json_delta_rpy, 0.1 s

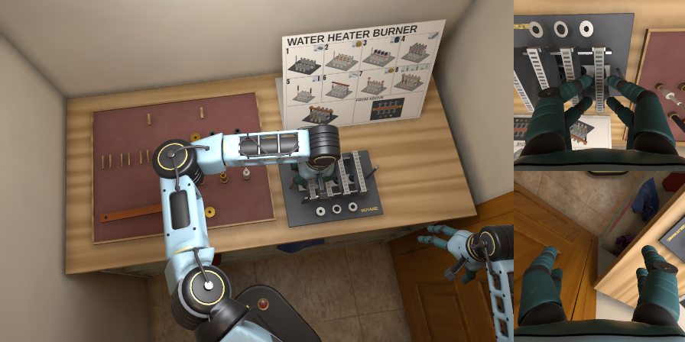R 547 -78 135, 0 0 -100, 0 100 0, 112, tips 19 -66 131, 19 66 131, -19 66 131, -19 -66 131. L 451 289 123, 2 -1 -100, -81 59 -2, 20, tips 18 18 131, 19 -18 131, -19 -18 131, -19 19 131. Base. Camera 150 175 1077, 21 22 -95, 73 -68 0

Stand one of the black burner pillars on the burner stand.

{"left": {"position": {"x": -0.8, "y": 10.3, "z": 14.4}, "rotation": {"roll": 0.0, "pitch": 0.1, "yaw": -1.0}, "grip": 0.21, "thumb": {"thumb_x": 0.0, "thumb_y": 3.1, "thumb_z": 0.0}, "index": {"index_x": 0.0, "index_y": -2.6, "index_z": 0.9}, "middle": {"middle_x": 0.0, "middle_y": -2.9, "middle_z": 1.0}, "ring": {"ring_x": 0.0, "ring_y": 2.1, "ring_z": -0.1}}}
